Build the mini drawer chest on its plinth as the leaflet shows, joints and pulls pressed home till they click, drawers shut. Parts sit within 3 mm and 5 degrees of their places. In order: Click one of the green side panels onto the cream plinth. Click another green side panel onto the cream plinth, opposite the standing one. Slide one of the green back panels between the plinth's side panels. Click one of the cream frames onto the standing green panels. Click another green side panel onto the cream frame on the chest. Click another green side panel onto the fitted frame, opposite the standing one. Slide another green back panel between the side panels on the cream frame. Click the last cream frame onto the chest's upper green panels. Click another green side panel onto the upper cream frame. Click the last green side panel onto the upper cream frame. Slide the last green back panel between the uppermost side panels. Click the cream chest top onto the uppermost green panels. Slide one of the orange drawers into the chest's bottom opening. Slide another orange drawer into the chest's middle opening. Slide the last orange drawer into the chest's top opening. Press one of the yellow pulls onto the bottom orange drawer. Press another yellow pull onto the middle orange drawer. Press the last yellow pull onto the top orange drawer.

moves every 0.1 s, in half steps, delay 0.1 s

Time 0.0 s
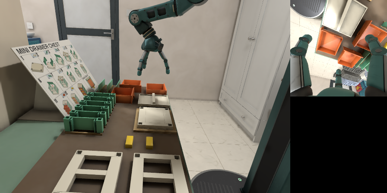C521 R508547457500600500401500514148t500416653i573542653m427542653e547465436

hold
B504500494
B514500480
B526499461
R495504504 B536498446
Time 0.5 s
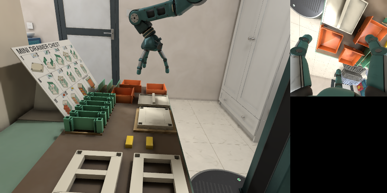C521 R507546461499600500401499517148t500416653i573542653m427542653e546465438

B542498439
B542498440
B537498446
B527499460
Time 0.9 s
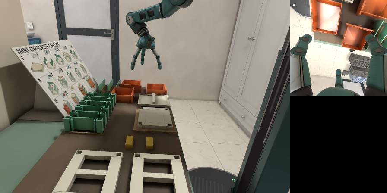C521 R501547484500600500405500532148t500416653i573542653m427542653e536466455

B514499480
hold
R503496495
R500498496
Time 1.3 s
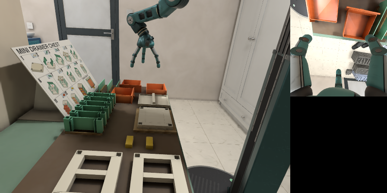C521 R500547495500600500408500539148t500416653i573542653m427542653e533465464

hold
hold
hold
hold
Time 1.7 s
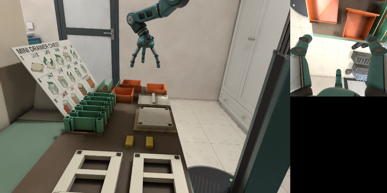C521 R500547494500600500408500539148t500416653i573542653m427542653e533465464

hold
hold
hold
R486500476498478496500t500504500i497498500m503498500
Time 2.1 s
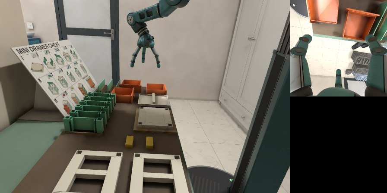C521 R500547494500600500408500539148t500416653i573542653m427542653e533465464

R473500447494454494500t500509500i492495500m508495500
R461498415491430492500t500511500i490494500m510494500
R454494395488416489500t500510500i491495500m509495500
R451488384486410488500t500507500i491495500m509495500
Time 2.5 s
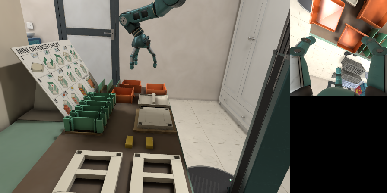C521 R495547484504600496401504510133t500425653i565537653m435537653e528465457

R449484383485412489500t500505500i491495500m509495500
R451484384485416494500t500505500i491495500m509495500
R451478384486420497500t500506500i491495500m509495500
R454478384487426499500t500508500i491495500m510494500
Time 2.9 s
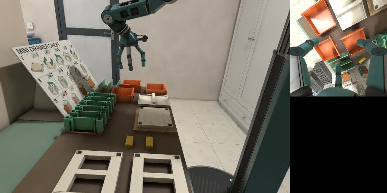C521 R484544460515599492416509447111t500433653i554531653m446531653e520464439

R452476383487428499500t500508500i490494500m510494500
R455476382487430502500t500508500i490494500m510494500
R458474379488432505500t500508500i490494500m510494500
R462476381490432506500t500508500i490494500m511494500
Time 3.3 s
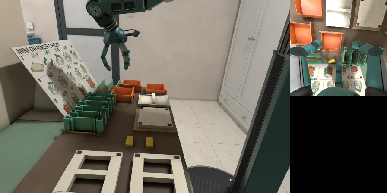C521 R473538432520598493461501408083t500445653i541523653m460523653e518465422

R465476381489430507500t500508500i489494500m511494500
R465474381489430507500t500511500i489494500m511494500
R467476380490428510500t500512500i489493500m511493500
R467476377490424513500t500513500i489493500m511493500
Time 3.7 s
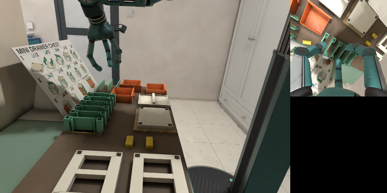C521 R465533407518598496512493401055t500457653i528516653m472516653e520465408

R468476378491420516500t500513499i494497499m506497499
R468472383493416517500t500513499i494497499m505497499
R472472392495418520500t500513500
R478476414496434519500t500502499i494497498m506497498
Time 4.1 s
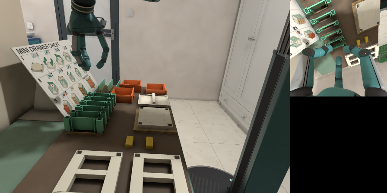C521 R457527381509600499567493426030t500474652i519511652m481511652e524466396

R485482438498452515500t500509496i484491493m516491493
R490490469499474509500t500501500i501500500m499500500
R496498491t500508498i494497497m506497497
Rt500497502i508504504m492504504
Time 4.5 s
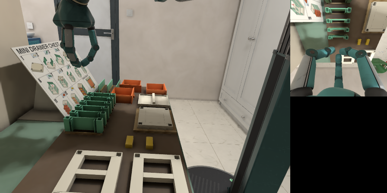C521 R454524370500600501586500449014t500480651i511507650m489507650e528468391

Rt500499501i502501502m498501502
Rt500498502i506503503m494503503
R500506500e500506500
R500518500e500518500
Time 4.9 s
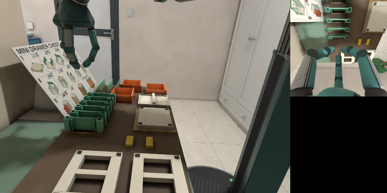C521 R454524370500600500586500449020t500480652i515509652m485509652e528468391

R500532500e500532500
R500544500e500540500
R500554500e500542500
R500548500e500542500
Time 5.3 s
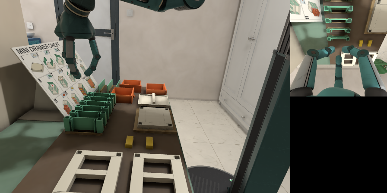C521 R454532370500600500586500449022t500480652i517510652m483510652e528474391

R500540500e500542500
R500542500e500542500
R500542500e500542500
R499540502e500542500
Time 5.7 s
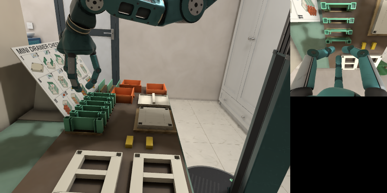C521 R454542370500600500586500449022t500480652i517510652m483510652e528483391

R500542500e500542500
R500544500e500542500
R500540500e500542500
R500540500e500542500
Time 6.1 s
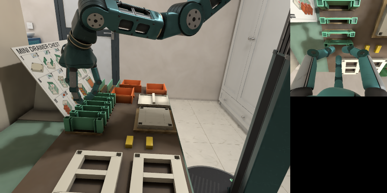C521 R454551370500600500586500449022t500480652i517510652m483510652e528492391

R500542500e500542500
R500542500e500542500
R500536500e500544500
R500522500e500538500
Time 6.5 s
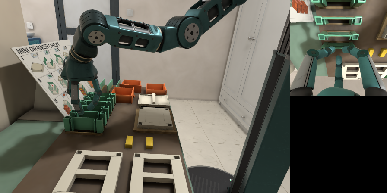C521 R454559370500600500586500449022t500480652i517510652m483510652e528501391

hold
hold
hold
hold
